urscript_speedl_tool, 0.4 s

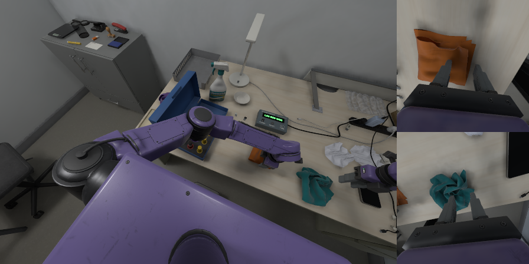R 616 576 74, 0 100 0, 90 0 -44, 34. L 332 663 188, 5 99 11, -44 12 -89, 52. Base. Head 25 62. Camera 697, 0 88 47, 100 0 0

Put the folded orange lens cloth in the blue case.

speedl(in_tool([0.000, 0.000, 0.000, 0.00, 0.00, 0.00]), a=5) # right
rq_move(162) # right
speedl(in_tool([0.001, 0.003, 0.026, 0.00, 0.00, 0.00]), a=5) # left
rq_move(114) # left
set_base([0.000, 0.000, 0.000])
set_head([0.00, 0.00])
